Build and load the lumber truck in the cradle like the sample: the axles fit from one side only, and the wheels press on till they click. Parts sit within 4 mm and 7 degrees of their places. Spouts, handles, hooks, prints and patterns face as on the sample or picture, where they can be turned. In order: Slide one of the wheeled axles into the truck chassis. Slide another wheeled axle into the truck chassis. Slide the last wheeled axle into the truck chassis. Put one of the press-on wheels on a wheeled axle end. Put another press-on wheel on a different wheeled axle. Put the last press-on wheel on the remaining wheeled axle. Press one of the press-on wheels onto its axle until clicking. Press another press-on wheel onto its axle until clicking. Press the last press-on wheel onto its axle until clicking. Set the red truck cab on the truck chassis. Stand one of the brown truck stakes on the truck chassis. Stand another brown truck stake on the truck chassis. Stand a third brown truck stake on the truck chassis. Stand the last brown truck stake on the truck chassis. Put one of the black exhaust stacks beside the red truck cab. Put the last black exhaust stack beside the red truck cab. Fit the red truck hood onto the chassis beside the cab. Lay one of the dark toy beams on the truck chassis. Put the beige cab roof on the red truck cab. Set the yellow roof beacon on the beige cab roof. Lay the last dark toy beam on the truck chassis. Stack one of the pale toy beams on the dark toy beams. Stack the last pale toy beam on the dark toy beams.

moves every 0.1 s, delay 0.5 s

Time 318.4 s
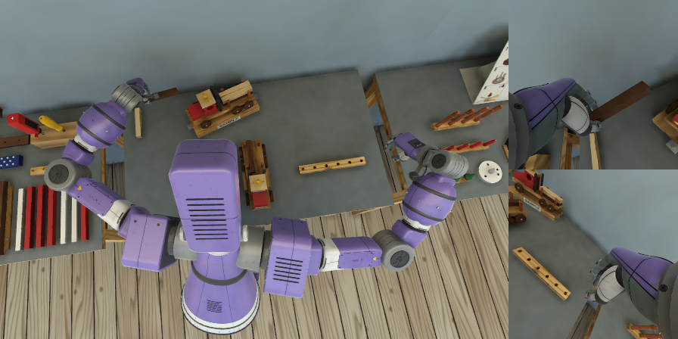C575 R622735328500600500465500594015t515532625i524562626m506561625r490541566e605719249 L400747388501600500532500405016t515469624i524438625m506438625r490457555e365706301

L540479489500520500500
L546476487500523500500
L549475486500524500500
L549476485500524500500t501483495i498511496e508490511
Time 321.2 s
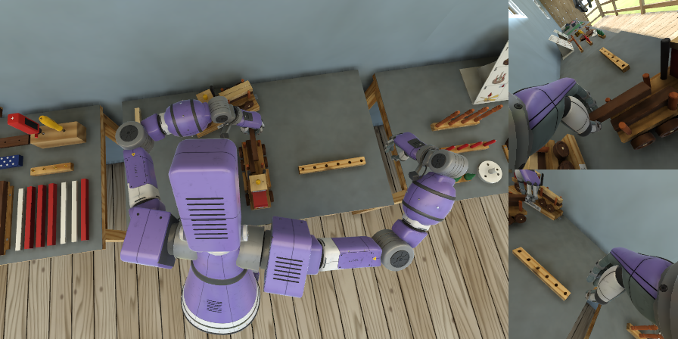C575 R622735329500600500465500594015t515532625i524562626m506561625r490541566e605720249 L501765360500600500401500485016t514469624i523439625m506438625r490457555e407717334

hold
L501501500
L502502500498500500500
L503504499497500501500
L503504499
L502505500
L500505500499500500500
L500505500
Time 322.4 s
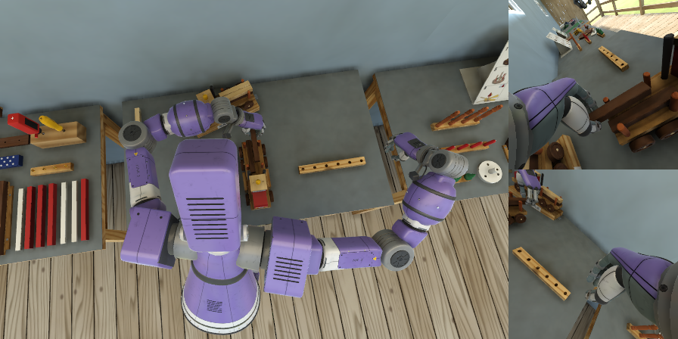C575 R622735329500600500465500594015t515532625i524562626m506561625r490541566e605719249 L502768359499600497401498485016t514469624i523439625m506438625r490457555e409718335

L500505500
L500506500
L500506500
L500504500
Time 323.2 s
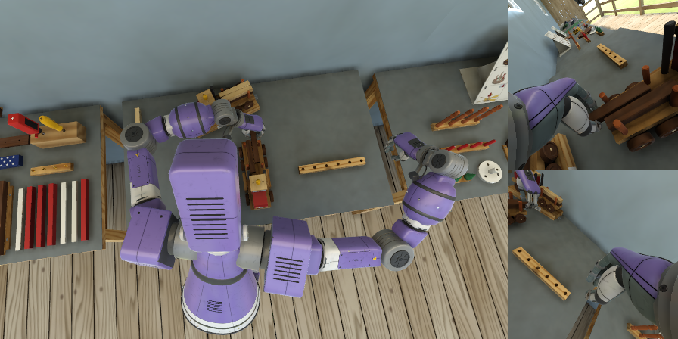C575 R622735329500600500465500594015t515532625i524562626m506561625r490541566e605719249 L502772359499600497401499485016t514469624i523439625m506438625r490457555e409721334

hold
Lt501491497i500505498m500504498
L500499500t500501500i500501500m500501500
Li500499500m500499500
L500497500t500501500i500498500m500498500
L500489500t500501500i500497500m500497500
L500479500t500502500i500497500m500497500
L498469500500498501500t500507500i500492500m500492500r500501504
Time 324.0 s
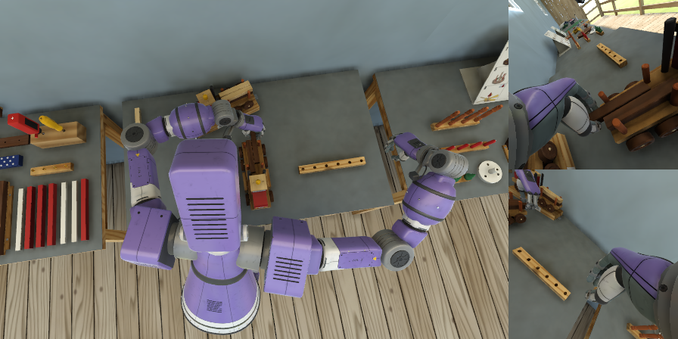C575 R622735329500600500465500594015t515532625i524562626m506561625r490541566e605719249 L502773359499600497401499485017t514470624i523439625m506438625r490457555e409721334

L493463501499495501500t501506500r500503506e495477501
L481465504496487503500r500502508
L468471508494480506500
L463474508493476507500r500500504
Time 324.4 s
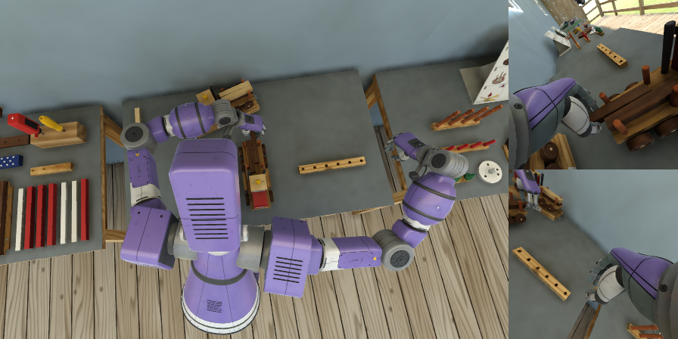C575 R622735329500600500465500594015t515532625i524562626m506561625r490541566e605719249 L502768359499600497401499485022t514473624i523435625m506435625r490457555e409719335

L462474509493475507500
L462474509492475507500r500500502
L462475509492475507500e485478491
L462475508493475507500
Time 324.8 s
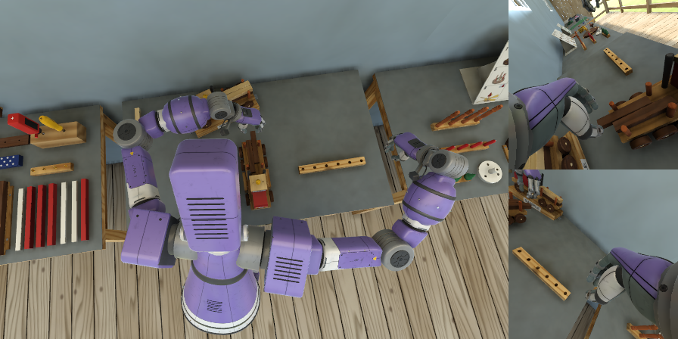C575 R622735329500600500465500594015t515532625i524562626m506561625r490541566e605720249 L496756360496600493404494473035t515478624i523429625m506428625r490460563e404710334

L462475509493475507500
L462477509493475507500
L462480509494475507500
L462486508495475507500
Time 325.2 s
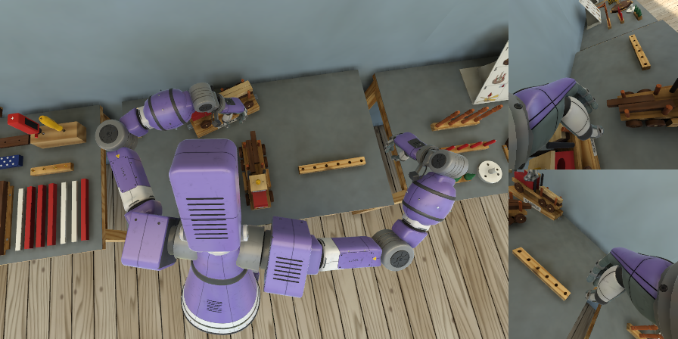C575 R622735329500600500465500594015t515532625i524562626m506561625r490541566e605720249 L480745363492598480421481442035t515478624i523428625m506428625r490460566e396702330

L462491507497475506500
L462496507499474506500e487492489
L462499507499474506500e485493487
L463500507500474506500
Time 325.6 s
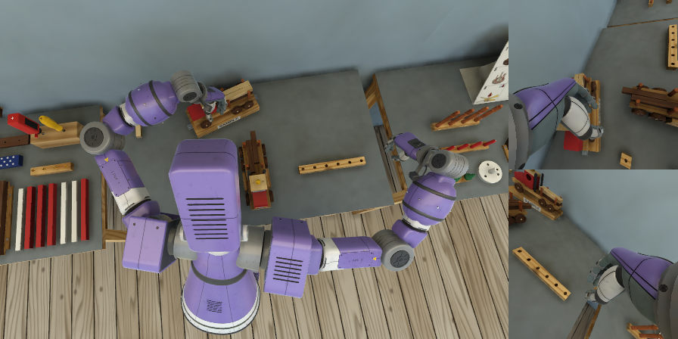C575 R622735329500600500465500594015t515532625i524562626m506561625r490541566e605719249 L462733367493594466454467418035t515478624i523428625m506428625r490460566e390695326

L463500507500474506500
L463500507500474506500
L463500507500474506500
L463501506500474506500
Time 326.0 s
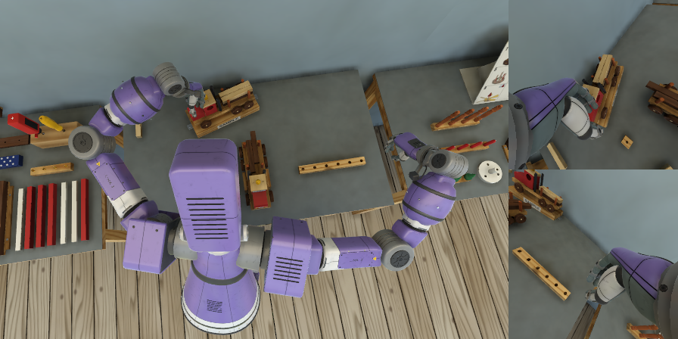C575 R622735329500600500465500594015t515532625i524562626m506561625r490541566e605719249 L446731369500592461490461408035t515478624i523428625m506428625r490460566e385692321

L463502506500473506500
L463508506501474506500
L464516506502475506500e492503493
L464526506504475506500
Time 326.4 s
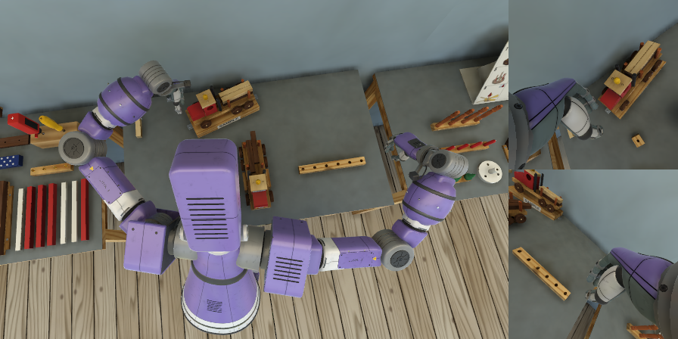C575 R622735329500600500465500594015t515532625i524562626m506561625r490541566e605720249 L433731372506592462523462411035t515478624i523428625m506428625r490460566e380692317

L465532505505475507500
L466538504505475508500
L466539505506475508500
L465539506507475508500
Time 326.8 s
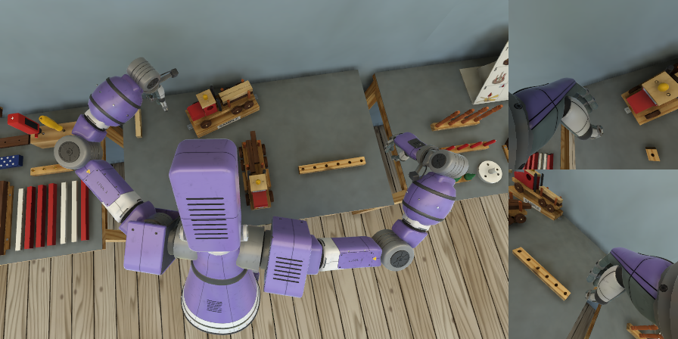C575 R622735329500600500465500594015t515532625i524562626m506561625r490541566e605719249 L415735374513594467562467429035t515478624i523428625m506428625r490460566e377694315

L466538505507475507500
L465539505506475508500e500512501
L466539505506476508500e503511504
L468537505506477507500e506512508
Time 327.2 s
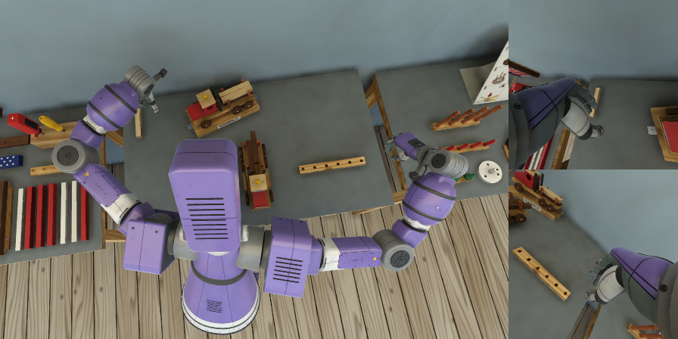C575 R622735329500600500465500594015t515532625i524562626m506561625r490541566e605719249 L402747377513597478584477451035t515478624i523428625m506428625r490460566e374699312

L471535505506478506500
L477526504504483505500
L483519502503488504500
L492509501502494503500
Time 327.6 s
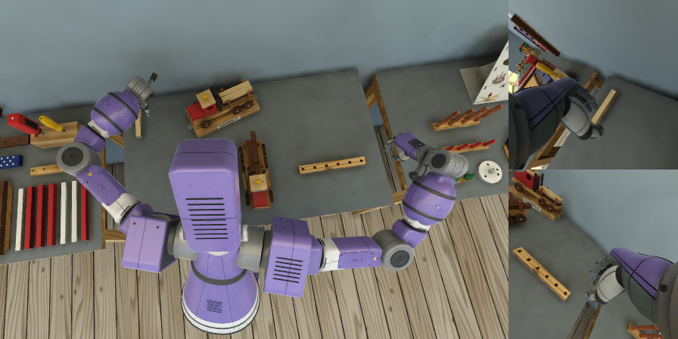C575 R622735329500600500465500594015t515532625i524562626m506561625r490541566e605719249 L388764379508599491598490483035t515478624i523428625m506428625r490460566e374705313

L498503500501498501500
hold
hold
hold
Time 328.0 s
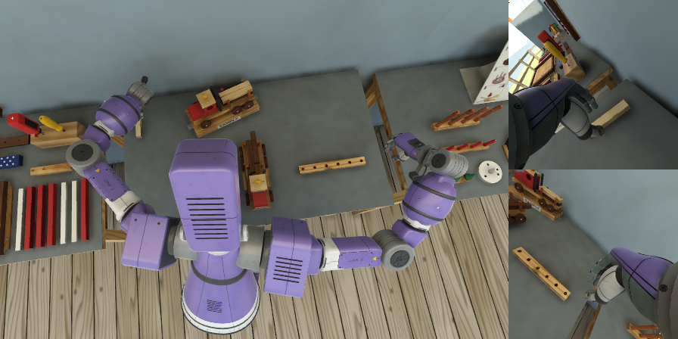C575 R622735329500600500465500594015t515532625i524562626m506561625r490541566e605719249 L376777381502600499599499512035t515478624i523428625m506428625r490460566e377710316

hold
hold
L500508500
L500517501
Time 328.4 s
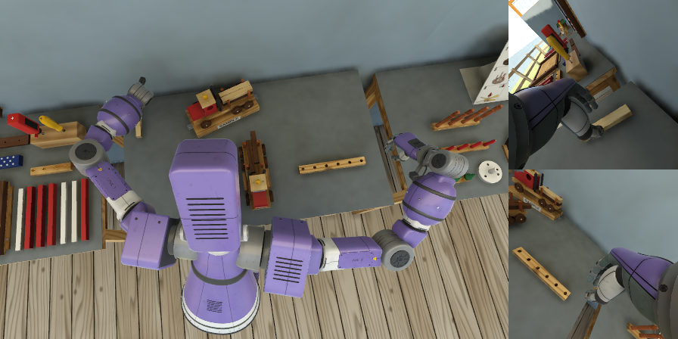C575 R622735329500600500465500594015t515532625i524562626m506561625r490541566e605719249 L375778381500600500599500515035t515478624i523428625m506428625r490460566e377710316

L500521501499500500500
L500520500
L500517500
L500514500
L500508500
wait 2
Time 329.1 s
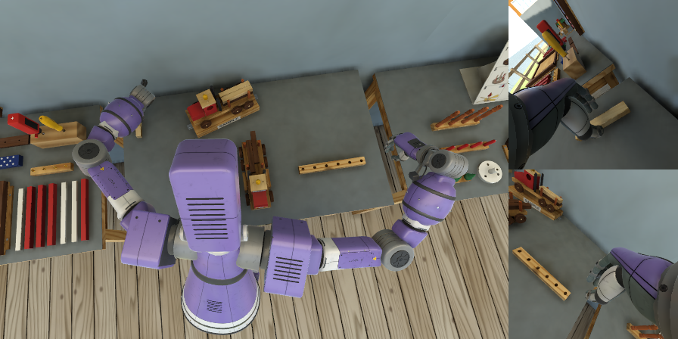C575 R622735329500600500465500594015t515532625i524562626m506561625r490541566e605719249 L375785382500600499599500515035t515478624i523428625m506428625r490460566e378713317

Lt500497500i500501500m500502500
L500500500t500495500i500503500m500505500
hold
Lt500496500i500503501m500505500
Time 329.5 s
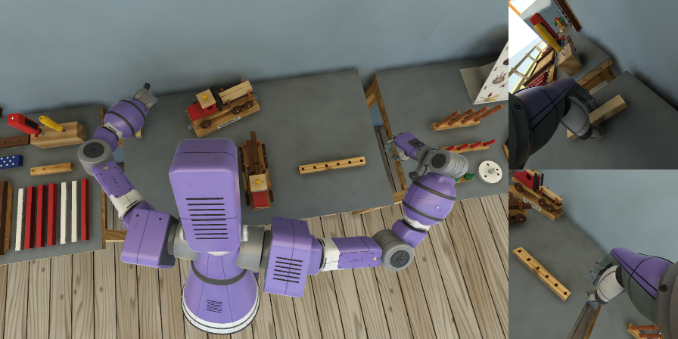C575 R622735329500600500465500594015t515532625i524562626m506561625r490541566e605719249 L375790381500600499599500515035t515478624i523428625m506428625r490460566e379715318

Lt500496500i500503500m500505500
Lt500496500i500504500m500505500
Lt500496500i500505500m500505500
Lt500499500m500502500
Lt500501500i500504500m500499500
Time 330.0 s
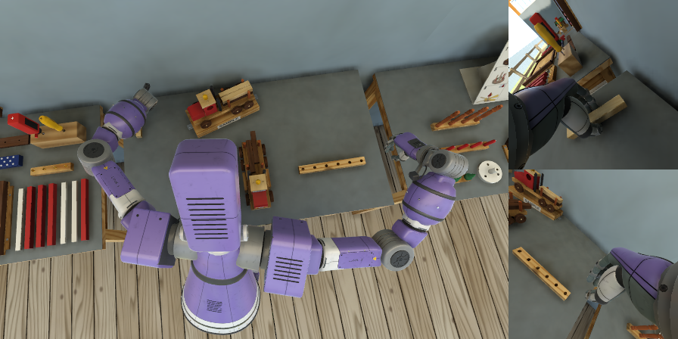C575 R622735329500600500465500594015t515532625i524562626m506561625r490541566e605719249 L375790381500600499599500515025t515473624i523432625m506434625r490460566e379715318

Li500505500
Lt500495499i500501500m500503499
Lt501486497i500504499m500507498r500500498
Lt502479494i499507497m500510496r500500497
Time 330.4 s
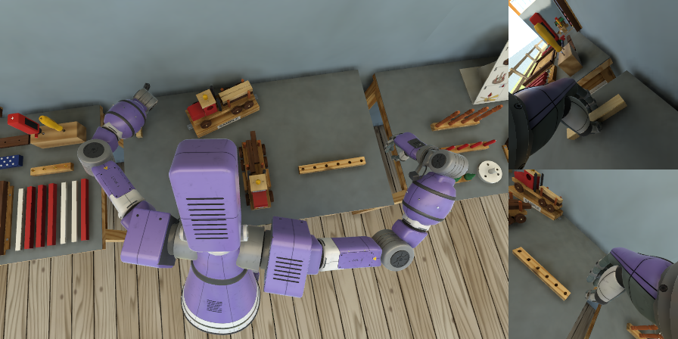C575 R622735329500600500465500594015t515532625i524562626m506561625r490541566e605719249 L375790381500600499599500515019t515471625i523437626m506437626r490460566e379715318

Lt502479493i499509496m500510496r500500497
L500498500t502479493i498510497m499511496r500500497
L500487500i498510497r500500497
L502474500500501500500r500500497
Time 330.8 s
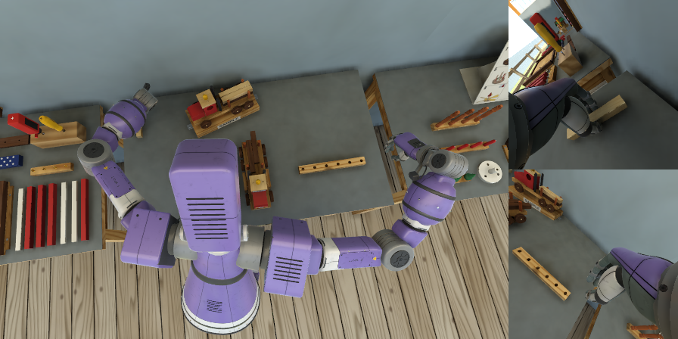C575 R622735329500600500465500594015t515532625i524562626m506561625r490541566e605719249 L375790381500600499599500515017t515470624i524438626m506438625r490460566e379715318

L511467496499508498500r500500497e491482493
L521466492498516495500
L529470489497521493500r500499497
L533474488496524492500
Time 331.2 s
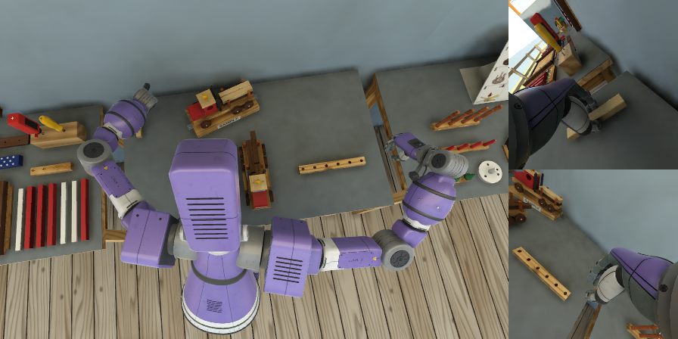C575 R622735329500600500465500594015t515532625i524562626m506561625r490541566e605720249 L375786382500600500599500515016t515469624i523438625m506439626r490460561e379714318

L536475488495526492500
L536475488495526492500r500499499
L536475489496526492500
L536475489496526492500
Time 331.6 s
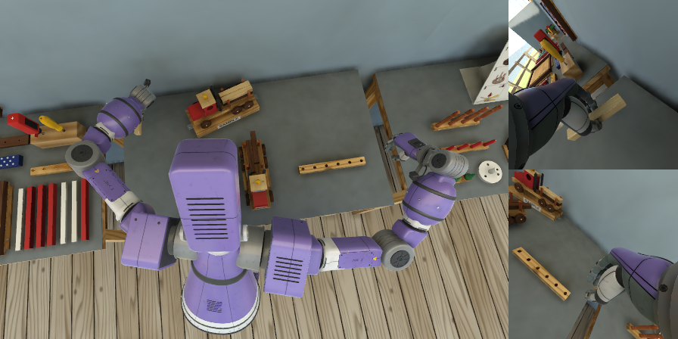C575 R622735329500600500465500594015t515532625i524562626m506561625r490541566e605719249 L384773378507600496599493491016t515469624i523438625m506439626r490459558e374708313

L536475488496526492500e498490497
L536476488496526492500e498490496
L536480488496525492500e500493499
L536484489497525493500e501494501
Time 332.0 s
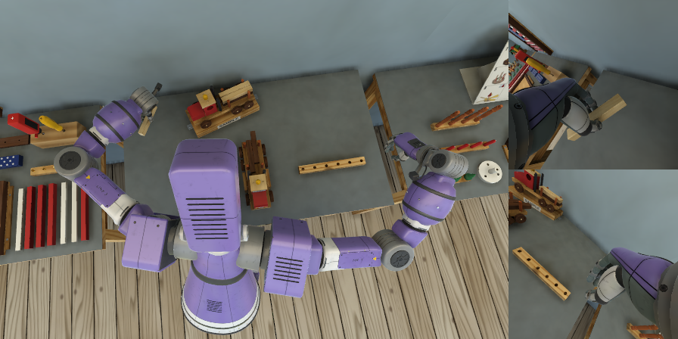C575 R622735329500600500465500594015t515532625i524562626m506561625r490541566e605719249 L400763373514598486588481456016t515469624i523438625m506439626r490458556e370705308

L536491488499526494500
L537494488501527495500
L538497487501527495500
L537500487501526496500
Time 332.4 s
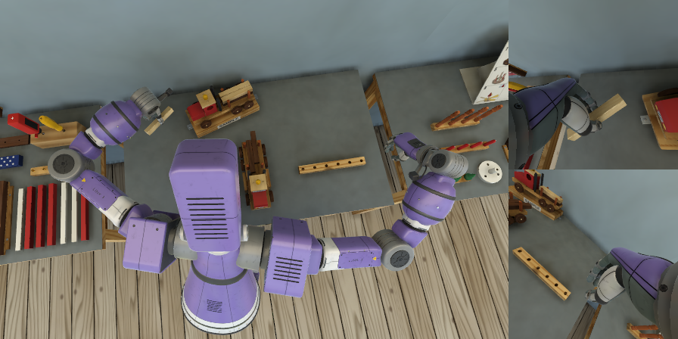C575 R622735329500600500465500594015t515532625i524562626m506561625r490541566e605719249 L415753368517595475563470429016t515469624i523438625m506439626r490458556e370701307

L536500487502526496500t501480493m500511495r500499499
L538500487502527495500e507498508
L537500487502526495500e509498509
L537500487502526496500e509498510
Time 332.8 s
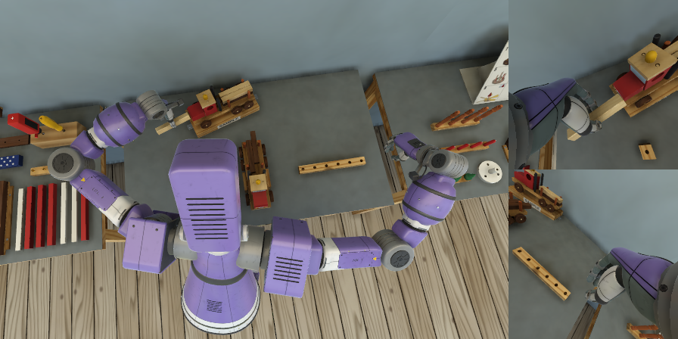C575 R622735329500600500465500594015t515532625i524562626m506561625r490541566e605719249 L429751363513594470533467412016t515469624i523438625m506439626r490458556e371700309

L537500487502527496500
L538500487502527496500
L538500486504526496500
L537501486505526495500
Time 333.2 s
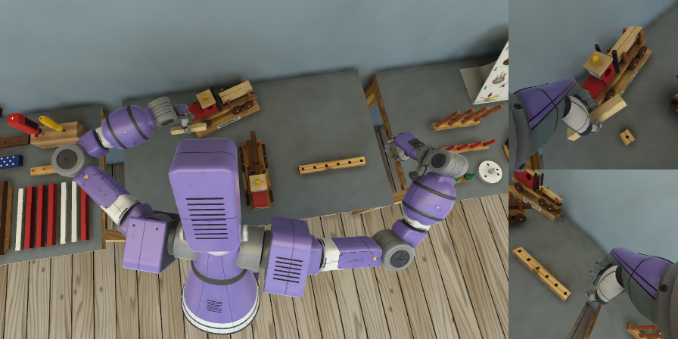C575 R622735329500600500465500594015t515532625i524562626m506561625r490541566e605720249 L444751358507595469496469405016t515469624i523438625m506439626r490457555e373700312

L537502486506526495500
L538501486507526496500e517501514
L538501485507526496500e518500514
L537501485507525496500e519502514
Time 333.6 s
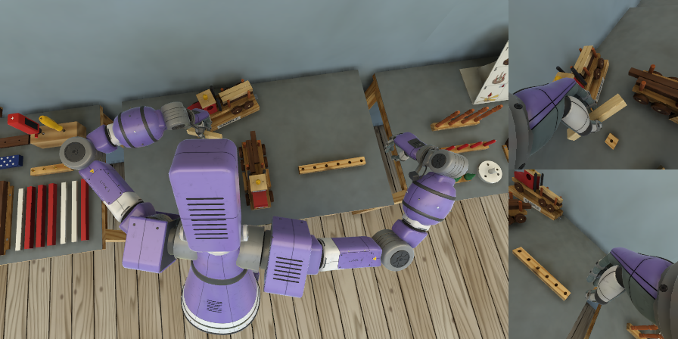C575 R622735329500600500465500594015t515532625i524562626m506561625r490541566e605719249 L460751352500596472458474413016t515469624i523438625m506439626r490457555e379700318

L538502485507526495500e520503514
L538502485507526495500
L537501485507526496500
L535504486507524496500
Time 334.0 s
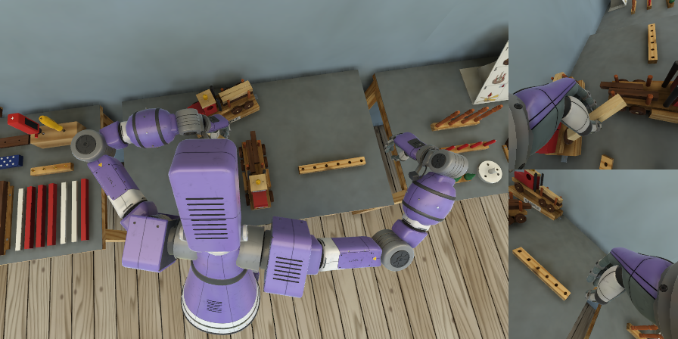C575 R622735329500600500465500594015t515532625i524562626m506561625r490541566e605719249 L475752347496598482427484433016t515469624i523438625m506439626r490457555e386701323

L529515489506520496500
L520526492504514497500
L510528496502507498500
L503524499
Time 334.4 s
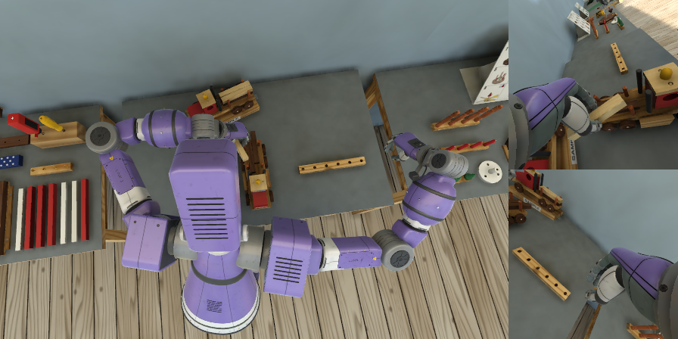C575 R622735329500600500465500594015t515532625i524562626m506561625r490541566e605719249 L493753341497600495405496468016t515469624i523438625m506439626r490457555e395703330

L500514500500500500500
hold
hold
hold
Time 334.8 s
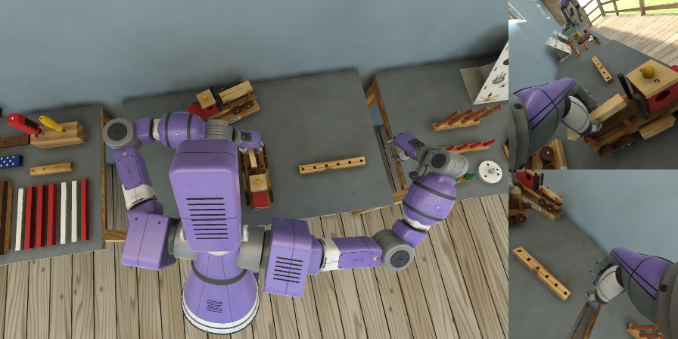C575 R622735329500600500465500594015t515532625i524562626m506561625r490541566e605719249 L501761338500600500401500485016t515469624i523438625m506439626r490457555e402709333

hold
hold
hold
L500501499500501500500
L498502499500502501500
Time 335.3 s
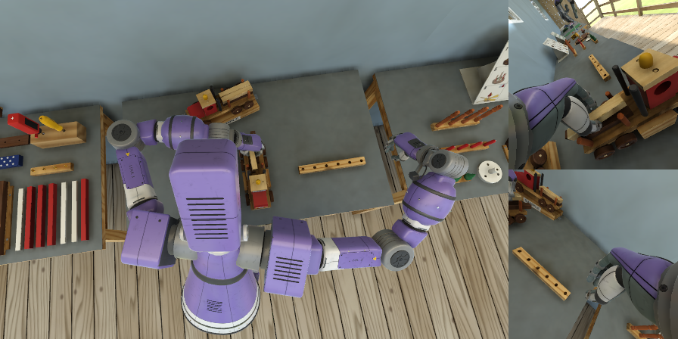C575 R622735329500600500465500594015t515532625i524562626m506561625r490541566e605719249 L501765338500600500401500485016t515469624i523438625m506439625r490457555e402711333

L497504499500503501500
L497504500501503501500
L498505499501502501500
L499505499t500481494e500498500
L500504500
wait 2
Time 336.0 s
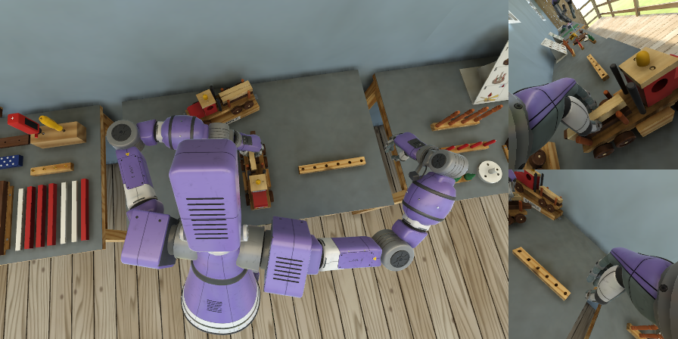C575 R622735329500600500465500594015t515532625i524562626m506561625r490541566e605719249 L500766338499600501401499489016t515469624i523438625m506439625r490457555e402712333

hold
hold
hold
L500500500t500490498i500505499m500506498
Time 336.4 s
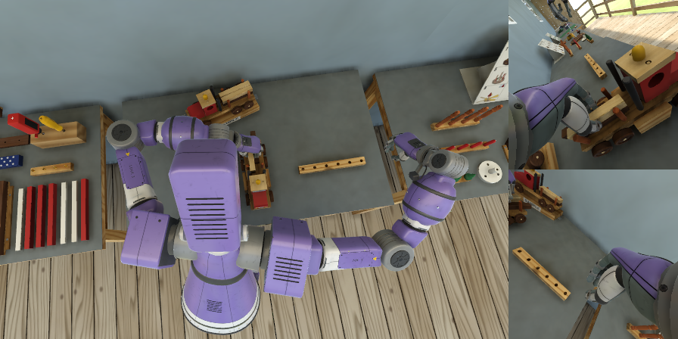C575 R622735329500600500465500594015t515532625i524562626m506561625r490541566e605719249 L500768338498600501401498489016t515469624i523438625m506439625r490457555e402711333

L500499500t501500500i500501500m500501500
Lt500501500i500499500m500499500
L500497500t500501500i500498500m500498500
L500490500t500501500i500497500m500497500
L500480500500501500500t500502500i500497500m500497500
L499471499500502500500t500507500i500492500m500492500r500502504
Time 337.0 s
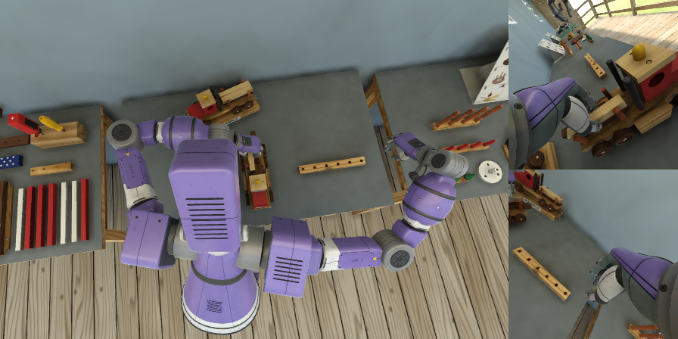C575 R622735329500600500465500594015t515532625i524562626m506561625r490541566e605719249 L500767338498600501401498489017t515471625i523438626m506439626r490457555e402711333

L496468497500505500500m500492500r500501505
L488480493500514500500r500501505
L482495489499522500500r500501506
L478504487499526500500r500501505
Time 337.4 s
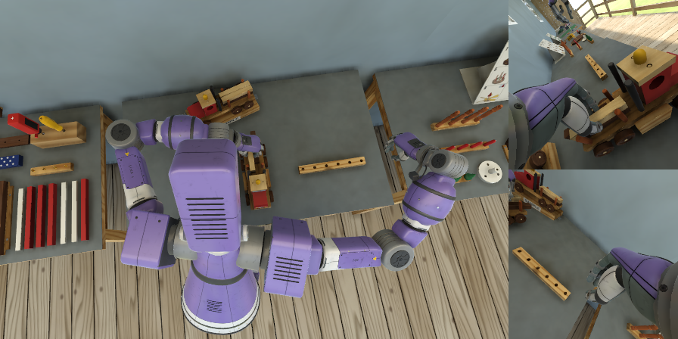C575 R622735329500600500465500594015t515532625i524562626m506561625r490541566e605719249 L499762338498600501401498490024t515473625i523434626m506435626r490457555e402709333

L478505486499527500500r500501504e487508494
L478505486500527500500e490506495
L479506486500526500500
L479506486499526500500
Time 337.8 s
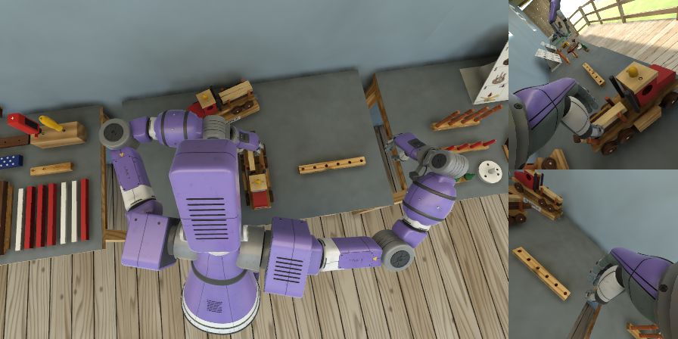C575 R622735329500600500465500594015t515532625i524562626m506561625r490541566e605719249 L495755335498600501400498508036t515479625i523428626m506428626r490459562e398707331

L478506487499526501500
L478509487500526501500
L479512487500527500500
L479514486500527500500e499507499
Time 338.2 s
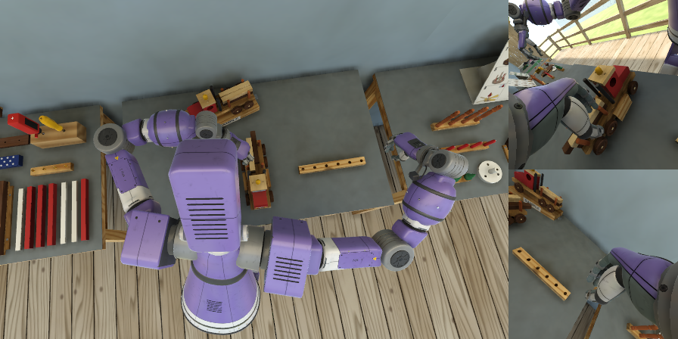C575 R622735329500600500465500594015t515532625i524562626m506561625r490541566e605720249 L486757329499600501411499545036t515479625i523428626m506428626r490460566e394710329

L478517486499527500500e499506499
L478519486500526501500
L478520486500527501500
L479519486499526500500
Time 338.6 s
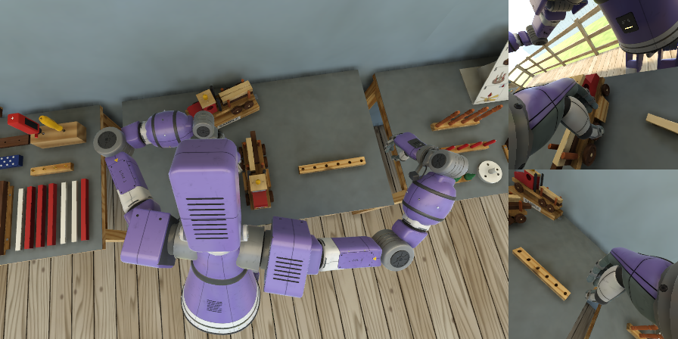C575 R622735329500600500465500594015t515532625i524562626m506561625r490541566e605719249 L477761323500600501434499575036t515479625i523428626m506428626r490460566e392714328

L479519487499526500500
L479519487500525501500
L482517488500522501500e503504501
L486513490500517500500
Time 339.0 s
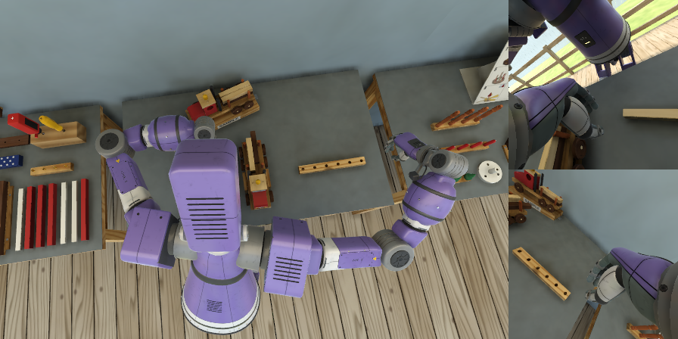C575 R622735329500600500465500594015t515532625i524562626m506561625r490541566e605719249 L467769316500600501472499596036t515479625i523428626m506428626r490460566e392718327

L490509494500513500500
L494505497
hold
L500500500500500500500
